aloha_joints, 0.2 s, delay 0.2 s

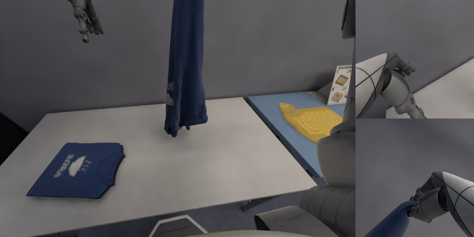R joints 107 60 -28 88 -114 90 -147, 590 -143 792, 59 16 -79, 77 19 61, 0, tips 17 39 135, 25 54 136, 9 57 138, -11 52 132. L joints 97 58 -53 100 78 -98 61, 677 181 553, 0 0 -100, -100 0 0, 104, tips 9 10 133, 25 -112 135, 6 -113 135, -11 -113 131. Torso joints 746. Base. Head -10 45. Camera 136 -14 647, 69 -12 -71, -17 -98 0
[1.697, 1.014, -0.918, 1.751, 1.362, -1.712, 1.063, 1.00, 0.009, 0.010, 0.133, 0.025, -0.112, 0.135, 0.006, -0.113, 0.135, -0.011, -0.113, 0.131, 1.875, 1.044, -0.488, 1.527, -1.992, 1.577, -2.557, 0.00, 0.017, 0.039, 0.135, 0.025, 0.054, 0.136, 0.009, 0.057, 0.138, -0.011, 0.052, 0.132, 0.746, 0.000, 0.000, 0.000, -0.175, 0.786]

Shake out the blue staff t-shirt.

[1.697, 1.015, -0.917, 1.750, 1.364, -1.713, 1.062, 1.00, 0.009, 0.010, 0.133, 0.025, -0.112, 0.135, 0.006, -0.113, 0.135, -0.011, -0.113, 0.131, 1.966, 0.991, -0.465, 1.358, -2.029, 1.499, -2.677, 0.00, 0.023, 0.082, 0.112, 0.019, 0.031, 0.124, 0.005, 0.040, 0.129, -0.011, 0.052, 0.132, 0.746, 0.000, 0.000, 0.000, -0.174, 0.786]
